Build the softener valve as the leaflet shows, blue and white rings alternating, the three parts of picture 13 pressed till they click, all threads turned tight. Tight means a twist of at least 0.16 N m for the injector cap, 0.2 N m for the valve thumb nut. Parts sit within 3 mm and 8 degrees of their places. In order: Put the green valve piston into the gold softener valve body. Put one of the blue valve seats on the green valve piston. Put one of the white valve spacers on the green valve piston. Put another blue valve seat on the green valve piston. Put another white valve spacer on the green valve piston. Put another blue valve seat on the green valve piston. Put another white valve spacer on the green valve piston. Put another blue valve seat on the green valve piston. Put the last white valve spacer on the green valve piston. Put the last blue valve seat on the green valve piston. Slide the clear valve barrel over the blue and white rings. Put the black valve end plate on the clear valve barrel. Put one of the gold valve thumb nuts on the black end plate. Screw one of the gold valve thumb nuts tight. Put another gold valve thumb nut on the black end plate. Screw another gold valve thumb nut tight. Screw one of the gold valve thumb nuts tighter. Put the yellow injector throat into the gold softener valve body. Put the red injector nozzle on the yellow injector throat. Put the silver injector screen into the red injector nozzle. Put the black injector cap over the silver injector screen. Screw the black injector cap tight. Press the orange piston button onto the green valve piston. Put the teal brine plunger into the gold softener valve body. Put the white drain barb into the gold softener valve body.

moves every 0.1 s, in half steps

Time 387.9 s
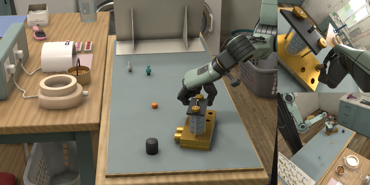C526 R541681598498597525401495513007t522537628i524571631m508554576r486551568e614643657

R500506500
R498506500t500503499
R500504500
R500504500
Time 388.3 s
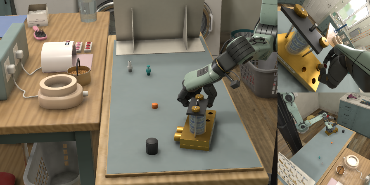C526 R541682598499597525401495513007t522537629i524571631m508554576r486551568e615643657

R500504500
hold
hold
R500502500t500502499i501496498
R500504500t501500500i500499500
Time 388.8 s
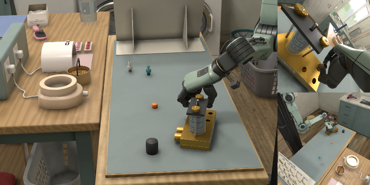C526 R541682598498597525401495513007t522537629i524571631m508554576r486551568e615643657

Rt500499500i500501500
hold
Rt500498500i500501500
Rt500498500i500501500
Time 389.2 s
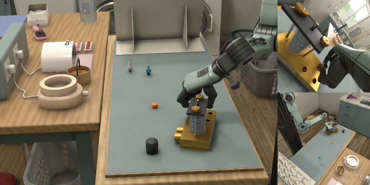C526 R541683598499597525401495513010t522535629i524573631m508554576r486551568e615643657

Rt500494500i499505500m500500501r500500501
R500496500t500492501i499510499m500499506r500498505
R500476500t500491501i499512500m500500507r501499506
R498454500t499491503i499511499m500500507r501499507
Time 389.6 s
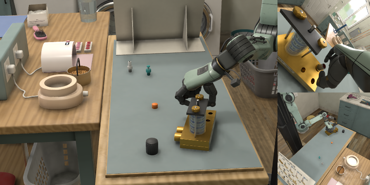C526 R541681598498597525401495513023t522526629i523583630m508554581r486550572e615643657

R489436493t496491509i498510505m499499506r500499506
R477426486498500500500t496491513i498507509m499499505r500499505
R455432472494498499500t499492514i498510515m500499504r500499503
R438444460492496498500t501493510i498508512
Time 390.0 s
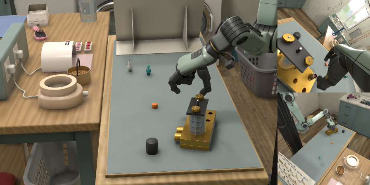C526 R534664593499598522401496512043t519513645i520598644m508553588r487548579e610641650

R428456449490494500500t501497505i499505507r500500501
R428468441488492499500t500500501m500500501
R434480432486496499500t500501499
R440490425485500501500
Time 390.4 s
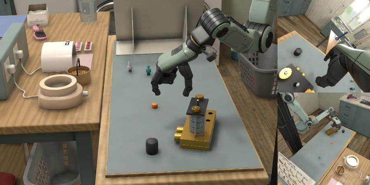C526 R518658579500599513400499509045t520512648i519601648m508553590r487549580e598636638

R448500419485504501500
R453512416485506501500
R454526419485506501500
R457540425487504501500
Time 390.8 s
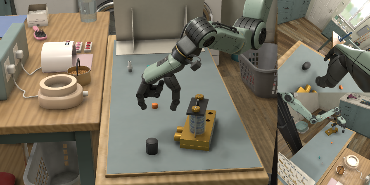C526 R507662560501600504401500513046t520512647i519601648m508553590r487549580e589628626

R468556447491500502500
R483568469493500502500
R493566486
R499556496
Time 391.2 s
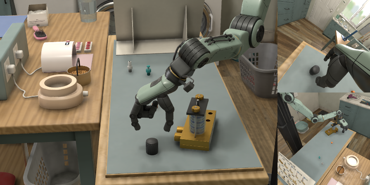C526 R503675554500600501401500513046t520512647i519601648m508553590r487549580e586624622

R502534499
R502512500
hold
hold
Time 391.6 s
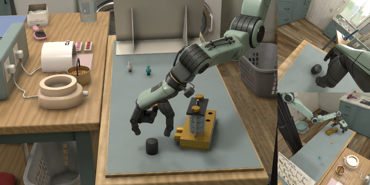C526 R503678553500600500401500513046t520512647i519601648m508553590r487549580e586625622

R499510498t500500499i500498497
R498520493t500504494i501495492
R498530493t500504493i501495492
R497536495500498500500t500503494i501496492
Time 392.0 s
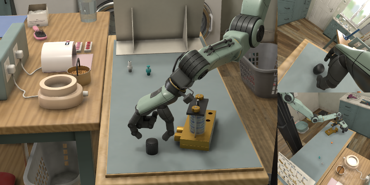C526 R503682552500600500401500513039t520515642i520595641m508553590r487549580e586624621

R499538498t501504491i501496492
R500532500t501505490i501496492
R500522500t501505490i501496494
R500514500t501505495i501496497
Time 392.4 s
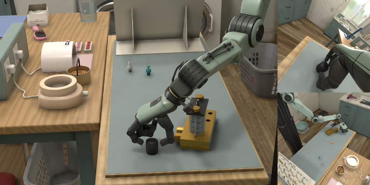C526 R503690552500600500401500512030t521522629i522589631m508553590r487549580e585624621

Rt501504498i501496499
Rt501503500i501495500
R500500500t500502500i500495500
Rt500502500i500495500
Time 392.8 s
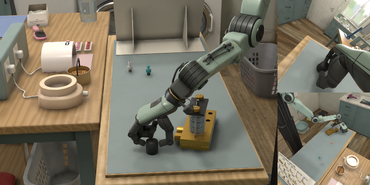C526 R503690552500600500401500512023t522526629i523583630m508553590r487549580e585624621

Rt500505500i500495500
Ri500495500
Rt500500499i500499500
Rt500502499i500498499m500500499r500500499
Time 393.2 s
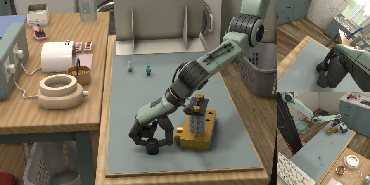C526 R503690552500600500401500512020t522527629i523581631m508553590r487549580e585624621

Rt501505498i501495497m500499496r500500496
Rt501506498i501494497
R500496500m500500496r500500496
R500478500t499505499i501492498m500500496r500500497
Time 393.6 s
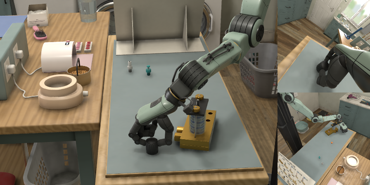C526 R503689552500600500401500512017t523530628i523580630m508552585r487549575e585624621

R501456502t499505499m500500496r500500497
R504436507m500500496r500501497
R509422513
R520420528m500500496r500501497
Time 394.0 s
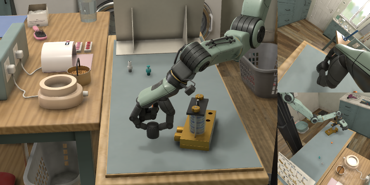C526 R504674554499600499401499512017t522530629i523580631m508552580r487550571e587625623

R533428543
R544446562500502498500m500501497r500501497
R549460576
R551470585502502499500
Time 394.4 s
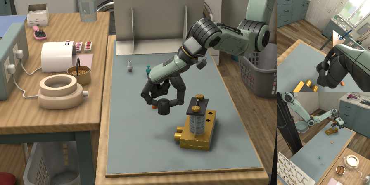C526 R514662568499600499401499513017t522530629i523580631m508553577r486551568e594632632

R551474585502504499500
R555478584502506499500
R563484579502508499500
R571494571
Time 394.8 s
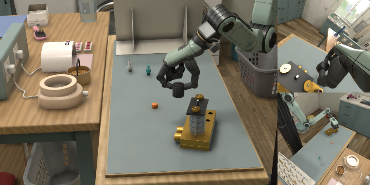C526 R527658586499600499402499518017t522530629i523580631m508553576r486551568e604639646

R575506564502498499500
R566530549502494499500
R549552535502494499500
R528560519500494498500
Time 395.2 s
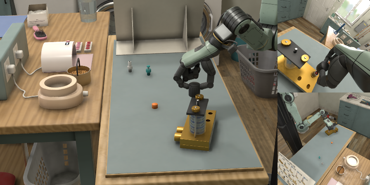C526 R540664596499600500401499514017t522530629i523580631m508553576r486551568e615643660

R513554507500496498500
R503534503
hold
hold
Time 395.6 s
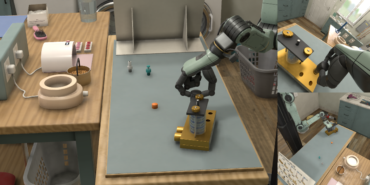C526 R541672597500600500401500512017t522530629i523580631m508553576r486551568e618643664

hold
R500500500
R500502500499500498500
R500506500497500497500
R500508500
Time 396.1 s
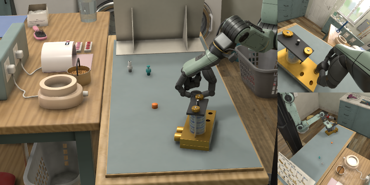C526 R541672597501600498401501512017t522530629i523580631m508553576r486551568e618643664

R502510500
R502512500
R500512500
R500510500
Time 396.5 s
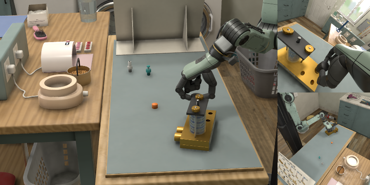C526 R541675597501600498401501513017t522530629i523580631m508553576r486551568e619644665

R500510500
R500510500
R500510500
R500510500
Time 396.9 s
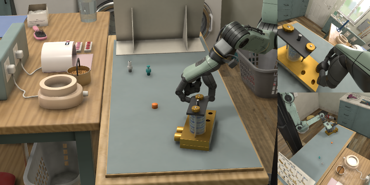C526 R541677597501600499401501512017t522530629i523580631m508553576r486551568e619644666

R500510500
R500508500
R500506500
R500506500
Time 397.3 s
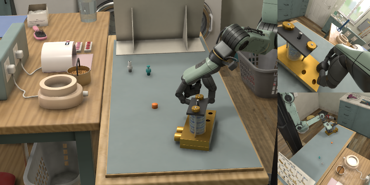C526 R541679596501600498401501512017t522530629i523580631m508553576r486551568e619644666

hold
R500504502
hold
R500500502
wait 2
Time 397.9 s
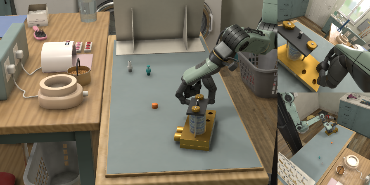C526 R542680596501600498401501512017t523530629i523580631m508553576r486551568e619644666

Rt500507498
Rt500503499i500498499m500500502r500500501
Rt500497500i500505500m500500503r500499503
Rt498497500i502504500m500500503
Rt492499500i508502500m500500503r500499503
Rt486502500i514497500m500500503r500500502
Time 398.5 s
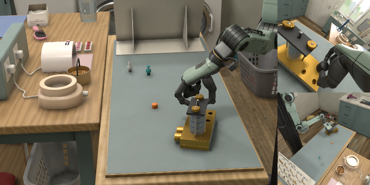C526 R541680597501600498401501512022t520527629i526584631m508553580r487550571e620644666

Rt484505500i515494500r500500502
Rt489506500i509494500m500500502r500500502
Rt497507499i502493499
Rt504509499i496491498
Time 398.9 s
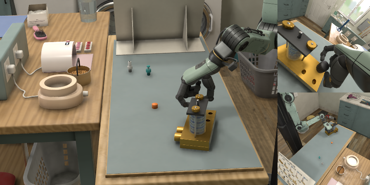C526 R541680597501600498401501512012t504534629i540577630m508553583r487550574e620644666

Rt506510498i494490497m500500501r500500501
Rt507506499i495493498
Ri495494497m500500501
Rt509504498i494495497
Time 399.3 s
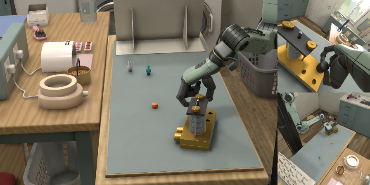C526 R541679597501600498401501512009t507536630i538575631m508553584r486550575e619644666

Rt510504498i493495497r500500501
Rt511504497i492495496
Rt511504497i492494496
Rt511504497i493493496m500500501
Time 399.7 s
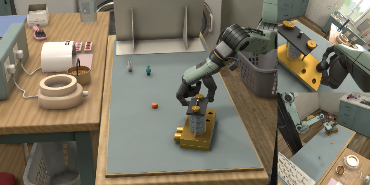C526 R542679597501600498401501512014t515534630i531580632m508553584r486550575e620644667

Rt510505496i494491496
hold
R497500497t503498499i497500500
Rt501496499i499504500
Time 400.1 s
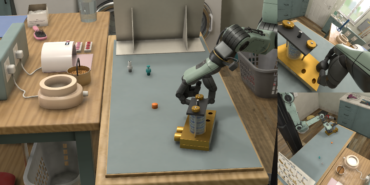C526 R542680597501600498401501512017t522531630i523581631m508553585r486550575e620644667

Ri500504500
Rt495498499i505502499
Rt488501500i512498500
Rt484504500i516495500
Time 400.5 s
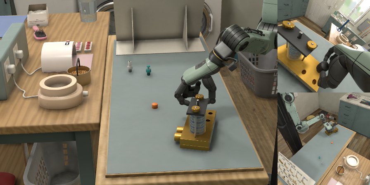C526 R541680597501600498401501512022t517527629i529584631m508553585r486550575e619644666

Rt486505500i512494500
Rt494507499i505493499
Rt502509499i498492498
Rt507510498i495490497
